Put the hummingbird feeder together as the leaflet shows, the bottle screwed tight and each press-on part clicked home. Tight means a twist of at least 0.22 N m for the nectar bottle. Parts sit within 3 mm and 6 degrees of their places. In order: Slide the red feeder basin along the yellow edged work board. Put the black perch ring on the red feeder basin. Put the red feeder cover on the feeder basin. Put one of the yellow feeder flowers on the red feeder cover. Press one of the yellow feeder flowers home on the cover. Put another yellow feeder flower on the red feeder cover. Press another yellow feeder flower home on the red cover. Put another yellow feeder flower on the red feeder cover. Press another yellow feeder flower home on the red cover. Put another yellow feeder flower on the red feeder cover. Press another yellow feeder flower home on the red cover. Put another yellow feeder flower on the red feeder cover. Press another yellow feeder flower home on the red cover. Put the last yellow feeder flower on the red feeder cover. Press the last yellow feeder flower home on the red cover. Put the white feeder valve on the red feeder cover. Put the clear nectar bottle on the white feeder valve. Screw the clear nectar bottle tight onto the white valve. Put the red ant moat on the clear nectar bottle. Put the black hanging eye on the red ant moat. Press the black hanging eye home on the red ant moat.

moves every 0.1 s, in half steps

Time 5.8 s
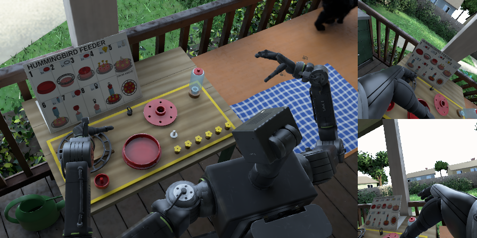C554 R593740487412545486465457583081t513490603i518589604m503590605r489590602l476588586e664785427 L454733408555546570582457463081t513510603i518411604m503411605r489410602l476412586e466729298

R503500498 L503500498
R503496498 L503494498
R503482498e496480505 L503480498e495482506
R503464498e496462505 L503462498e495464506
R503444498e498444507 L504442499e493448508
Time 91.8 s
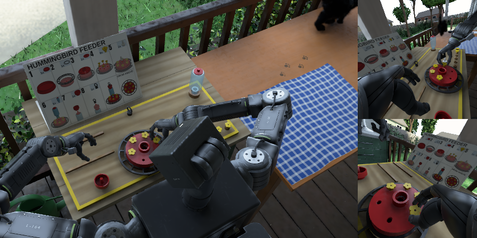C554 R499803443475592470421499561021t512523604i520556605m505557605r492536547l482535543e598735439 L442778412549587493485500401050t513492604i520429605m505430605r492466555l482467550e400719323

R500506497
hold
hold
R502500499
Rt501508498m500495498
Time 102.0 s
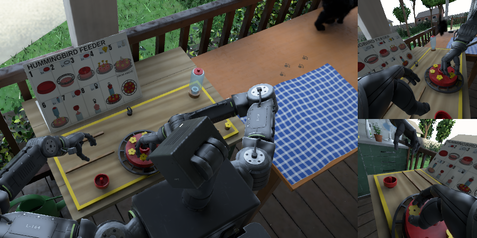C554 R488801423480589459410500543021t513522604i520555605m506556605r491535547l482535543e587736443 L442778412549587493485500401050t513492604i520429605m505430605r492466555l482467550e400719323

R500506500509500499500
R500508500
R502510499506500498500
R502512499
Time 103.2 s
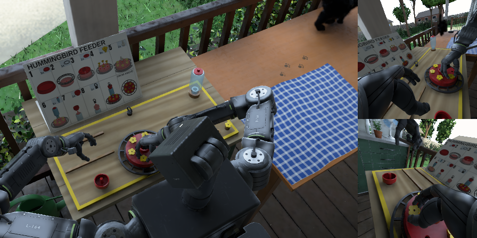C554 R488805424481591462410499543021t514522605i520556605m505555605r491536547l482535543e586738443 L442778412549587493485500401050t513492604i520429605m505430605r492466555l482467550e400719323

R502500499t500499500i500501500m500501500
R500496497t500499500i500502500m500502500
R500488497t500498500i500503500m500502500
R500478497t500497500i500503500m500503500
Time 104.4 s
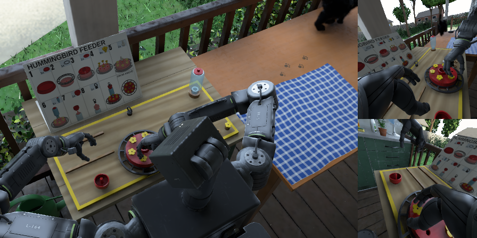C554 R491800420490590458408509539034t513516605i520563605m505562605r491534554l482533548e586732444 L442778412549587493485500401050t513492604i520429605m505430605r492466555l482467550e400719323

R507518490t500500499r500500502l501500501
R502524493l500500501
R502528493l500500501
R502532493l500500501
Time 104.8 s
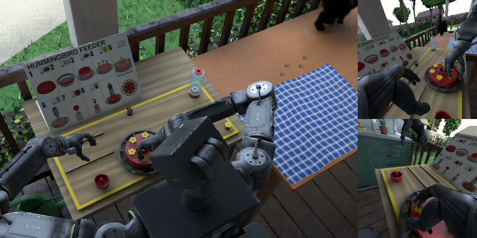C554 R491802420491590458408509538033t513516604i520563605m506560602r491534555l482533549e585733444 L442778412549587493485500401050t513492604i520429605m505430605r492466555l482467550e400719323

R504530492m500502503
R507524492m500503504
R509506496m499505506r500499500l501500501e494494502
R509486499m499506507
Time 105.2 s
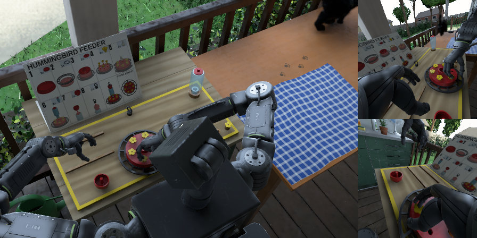C554 R491802420491590458408508538032t513516604i520563605m506560602r491534555l482533550e585734444 L442778412550587493485500401050t513492604i520429605m505430605r492466555l482467550e400719323

R507474500m499506507
R506468498m498506506
R503472498
Rm500499499
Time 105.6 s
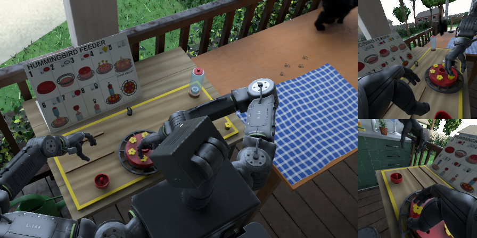C554 R492798420492590457408510538036t513516604i520563605m504566609r492533555l482533550e586730444 L442778412549587493485500401050t513492604i520429605m505430605r492466555l482467550e400719323

Rm501496497
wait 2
Rm500500499
R503498500t500499500i500501500m500501499
R521498512501502502500
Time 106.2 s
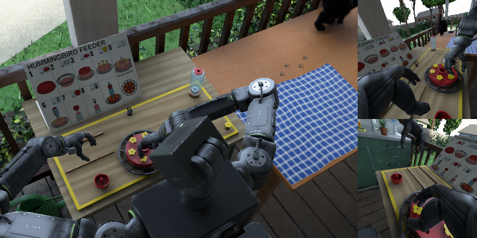C554 R492797420492590457408510538034t513516604i520563605m505562605r492533555l482533550e586730444 L442778412549587493485500401050t513492604i520429605m505430605r492466555l482467550e400719323

R546498526501506502500m500501500
R577500545501510502500
R601500560501512504500
R616500571501514504500e609476450
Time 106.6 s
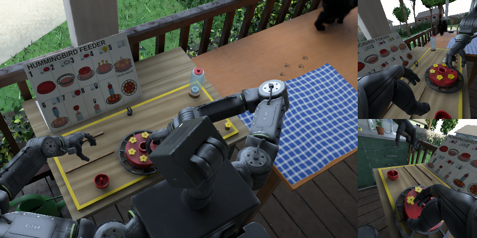C554 R501797426490590458410509542035t513515604i520563605m505563605r492533555l482533550e597728441 L442778412550587493485500401050t513492604i520429605m505430605r492466555l482467550e400719323

R626500577501514504500
R630498579501516504500
R630498579501516504500
R632498579501516504500
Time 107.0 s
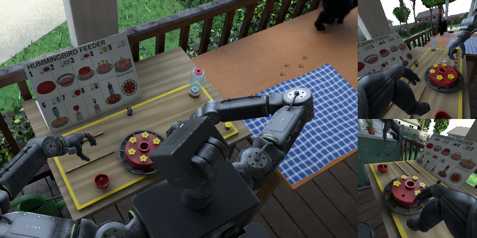C554 R520797438484590459413507549036t513515604i520563605m505563605r492533555l482533550e614726430 L442778412550587493485500401050t513492604i520429605m505430605r492466555l482467550e400719323

R632498579502516503500
R632500579502516503500
R631500580504516505500
R631498580502516506500
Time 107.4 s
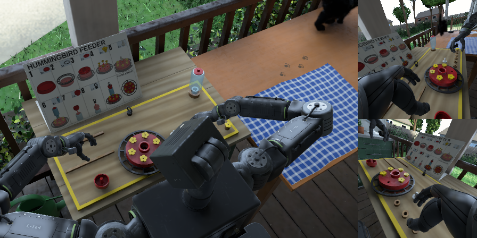C554 R540797451478590462418504557036t513515604i520563605m505563605r492533555l482533550e626725419 L442778412549587493485500401050t513492604i520429605m505430605r492466555l482467550e400719323

R631498580502516506500
R631498580501516504500
R630500579502516503500
R619512571502516503500
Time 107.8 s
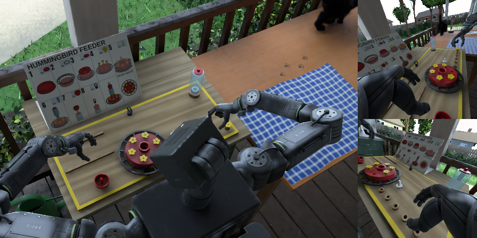C554 R560797463473589464423502564036t513515604i520563605m505563605r492533555l482533550e630725413 L442778412549587493485500401050t513492604i520429605m505430605r492466555l482467550e400719323

R605528562502514503500
R574544543
R544554527501506502500
R521542512
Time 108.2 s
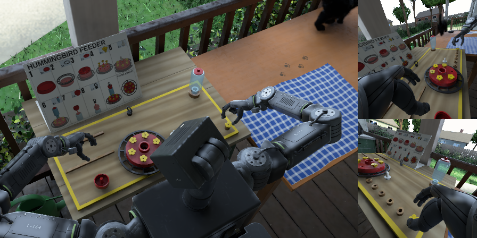C554 R573803471469589466427500568036t513515604i520563605m505563605r492533555l482533550e629725414 L442778412549587493485500401050t513492604i520429605m505430605r492466555l482467550e400719323

R510526503502502499500
hold
hold
hold
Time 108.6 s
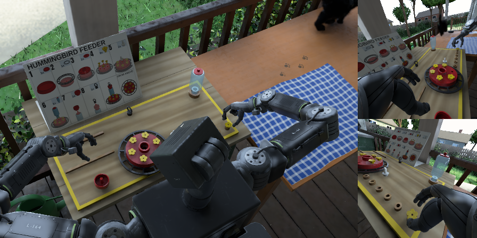C554 R575806472469589467427500569036t513515604i520563605m505563605r492533555l482533550e628726415 L442778412549587493485500401050t513492604i520429605m505430605r492466555l482467550e400719323

R499500498
R499502498
R498516497
R499528496t500502500i500497500m500497500
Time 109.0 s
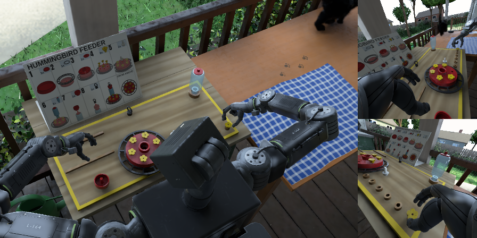C554 R574807472469589467427500569035t513515604i520563605m505563605r492533555l482533550e628726416 L442778412549587493485500401050t513492604i520429605m505430605r492466555l482467550e400719323

R499528496t500505500i500495500m500495500
R500520497i500495500m500495500
Ri500495500m500495500
Rt500503500i500495500m500495500
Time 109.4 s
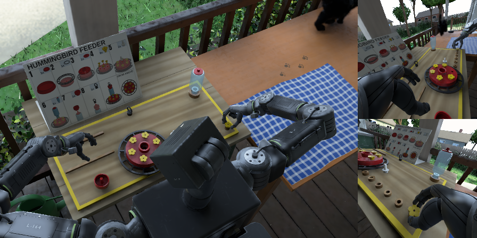C554 R574811472469589467427500569025t513520604i520557605m505557605r492533555l482533550e627727417 L442778412549587493485500401050t513492604i520429605m505430605r492466555l482467550e400719323

Rt500503500i500495500m500495500
Rt500503500i500495500m500495500
Rt500501500i500499500m500499500
Rt500506499i499498499m500498499r500500499l500500499
Rt501512497i499496498m500496497r500500497l500500498
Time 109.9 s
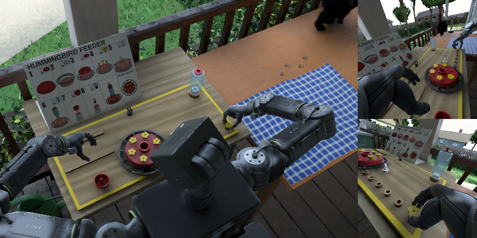C554 R574811472469589467427500569023t513520604i520555606m505555606r492533555l482533550e627727418 L442778412549587493485500401050t513492604i520429605m505430605r492466555l482467550e400719323

Rt501513497i499495498
Ri499494498m500494498l501500498
Rr500500498l501500498
R498498497r500500498
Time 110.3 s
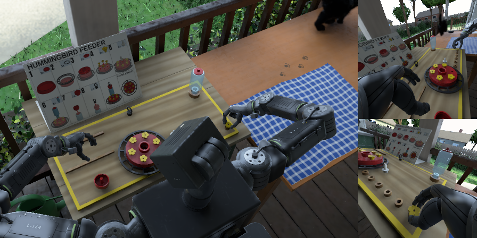C554 R574811472469589467427500569021t513521604i520555605m506555605r492533552l483533547e627727418 L442778412549587493485500401050t513492604i520429605m505430605r492466555l482467550e400719323

Ri499494499r500500498l500500498
hold
Rr500500498l500500498
hold
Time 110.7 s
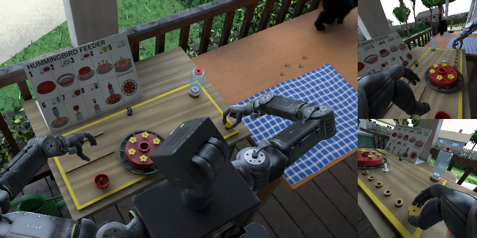C554 R574811472469589467427500569021t513521604i520554605m506554605r492533550l482533545e627727418 L442778412549587493485500401050t513492604i520429605m505430605r492466555l482467550e400719323

hold
R498474497t501512497r500501498l500501499
R492450493
R470430480
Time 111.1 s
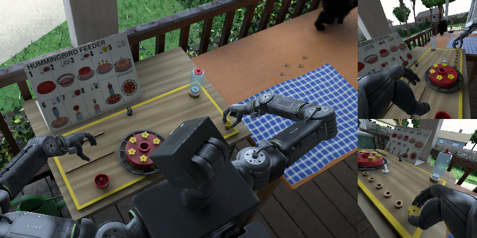C554 R574808472469589467427500569020t513521604i520554605m506554605r492534548l482534544e628726416 L442778412549587493485500401050t513492604i520429605m505430605r492466555l482467550e400719323

R444426464
R412440448r500501499l500501499
R390458437
R378474431
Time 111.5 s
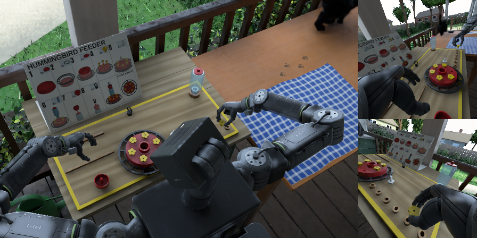C554 R563799466469589467427500569020t513521604i520554605m506554605r492535547l482535543e631724412 L442778412549587493485500401050t513492604i520429605m505430605r492466555l482467550e400719323

R372480427
R370484424498500501500r499501500
R370484424
R367484424
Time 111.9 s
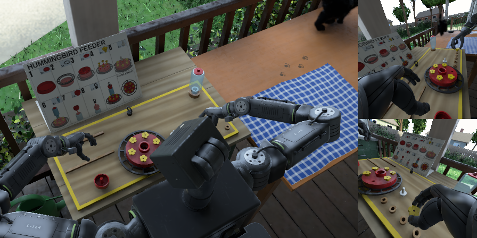C554 R546797456470589467427501569020t513521604i520554605m506554605r492535547l482535543e628725415 L442778412549587493485500401050t513492604i520429605m505430605r492466555l482467550e400719323

R368484425
R368482425e441514565
R368484425501502502500
R368484425
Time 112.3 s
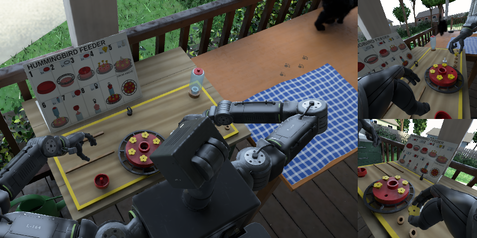C554 R523795444470589466427501568020t513521604i520554605m506554605r491536547l482535543e621727424 L442778412549587493485500401050t513492604i520429605m505430605r492466555l482467550e400719323

R372486427
R382500433
R396516440
R426536457
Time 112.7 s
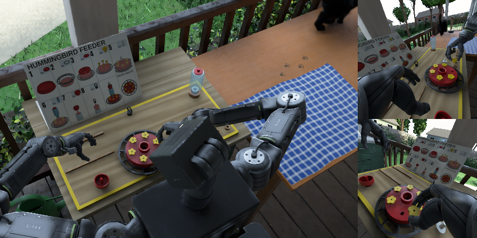C554 R505795433470589467427501569020t513521604i520554605m506554605r491536547l482535543e607733435 L442778412549587493485500401050t513492604i520429605m505430605r492466555l482467550e400719323

R457548472
R481540487
hold
hold
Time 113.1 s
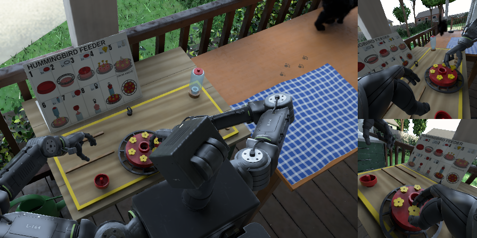C554 R499801430469589467428501569020t513521604i520554605m506554605r491536547l482535543e601739437 L442778412549587493485500401050t513492604i520429605m505430605r492466555l482467550e400719323

hold
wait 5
R503500500
hold
hold
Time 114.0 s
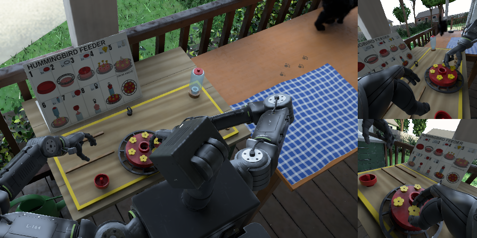C554 R499801430469589467428501569020t513521604i520554605m506554605r491536547l482535543e601739437 L442778412549587493485500401050t513492604i520429605m505430605r492466555l482467550e400719323

hold
hold
R502502496505500496500
R502504496508500497500
R502508496509500496500
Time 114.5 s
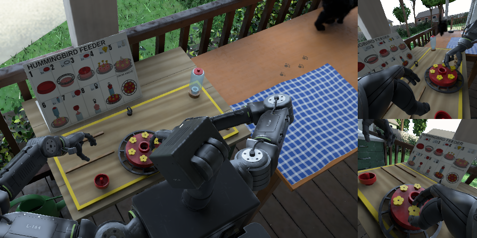C554 R499802430470590469428500569020t513521604i520554605m506554605r491536547l482535543e601739437 L442778412549587493485500401050t513492604i520429605m505430605r492466555l482467550e400719323

R502510496
R502512496
R500514497
hold
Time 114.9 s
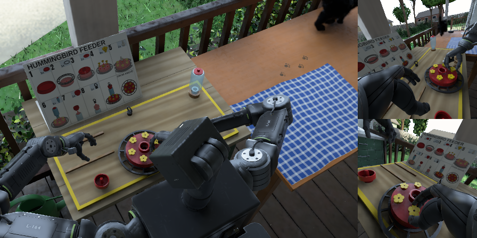C554 R499804430471591471428499569020t513521604i520554605m506554605r491536547l482535543e600741437 L442778412549587493485500401050t513492604i520429605m505430605r492466555l482467550e400719323

hold
hold
hold
R502502499t500509498i500496499m499496499
Rt500503500i500499500m500499500
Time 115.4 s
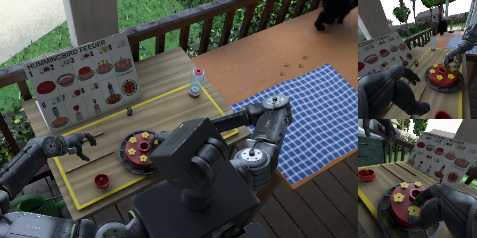C554 R499804430471591471428499569020t513521604i520554605m506554605r491536547l482535543e600741437 L442778412549587493485500401050t513492604i520429605m505430605r492466555l482467550e400719323

Rt500499500i500501500m500501500
R500496497t500499500i500501500
R500488497t500498500i500502500m500502500
R500478497t500498500i500503500m500503500
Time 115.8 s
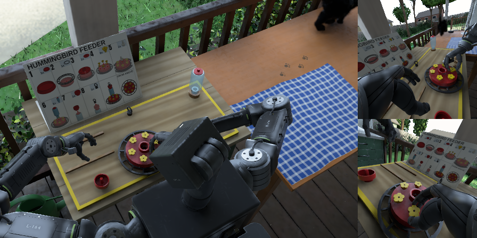C554 R499804430471591471428499569024t512519604i520556606m505556605r491536547l482535543e600741437 L442778412549587493485500401050t513492604i520429605m505430605r492466555l482467550e400719323

R502474499t500495500i500506500m500507500r500500501l500499501
R502474496499500498500t500497500m500505500r501498503l500500502e499480506
R507480490496496495500t500499500r500499505l500499503
R511486482491494491500r500499503l501498504
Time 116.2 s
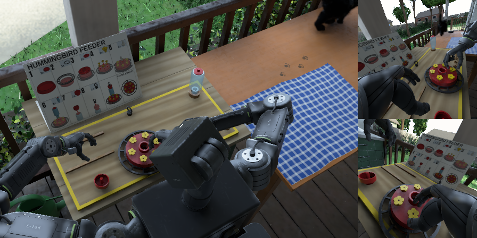C554 R499801430472591470428500569033t512516604i520562606m505562606r492534550l481535545e600738437 L442778412549587493485500401050t513492604i520429605m505430605r492466555l482467550e400719323

R514492475489492488500r500500502l501498504
R516496474488492487500r500500502
R512504476490494490500
R509512481r500500502l500500502
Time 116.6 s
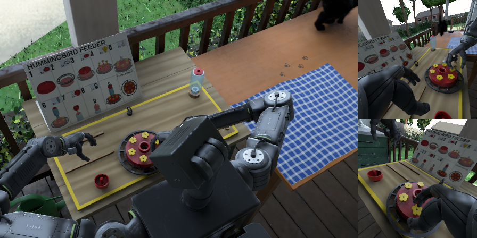C554 R501800427478591465425507566033t512517604i520562606m505562606r492534552l482533548e600736438 L442778412549587493485500401050t513492604i520429605m505430605r492466555l482467550e400719323

R503518488r500500502
R501522492499498498500
R500526493
R501532492r500500501
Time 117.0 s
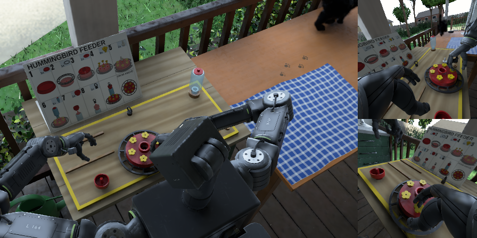C554 R502802425480591463425509565032t512517604i520562606m506561603r492534555l482533550e600737438 L442778412549587493485500401050t513492604i520429605m505430605r492466555l482467550e400719323

Rm499502502
R504524492m499503504
R506506495m498504506
R508486497m498505507
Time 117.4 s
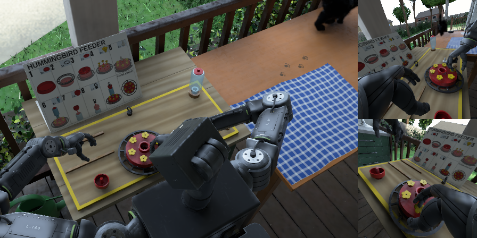C554 R501802425479591464424508565032t512517604i520562606m506560601r492534555l482533550e599737438 L442778412549587493485500401050t513492604i520429605m505430605r492466555l482467550e400719323

R507474500m498506507
R506468498
R502472499
R502480499m501499499
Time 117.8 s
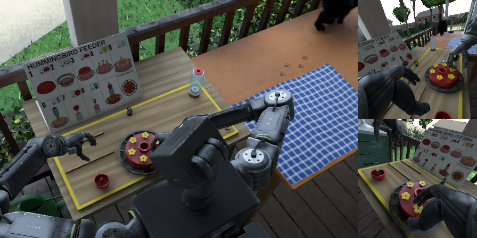C554 R502798425480591463425510565034t512517604i520562606m504566608r492534555l482533550e600735438 L442778412549587493485500401050t513492604i520429605m505430605r492466555l482467550e400719323

Rm501497498
Rm501497497
hold
hold
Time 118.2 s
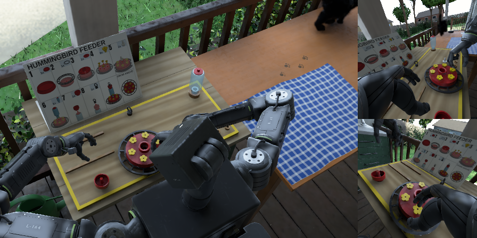C554 R502797425480591463425510565033t512517604i520562606m505562605r492534555l482533550e601735438 L442778412549587493485500401050t513492604i520429605m505430605r492466555l482467550e400719323

R507498512506492498500t500503500i500496500m500497500
R514494529512484499500t501505499i499496499m500498499e507478500
R524492549519472496500t502518496i499490498m500492498r500500498l500500498e514464499
R531488566526464496500t500501500i500498500m500499500r500499500l501500500e513458498
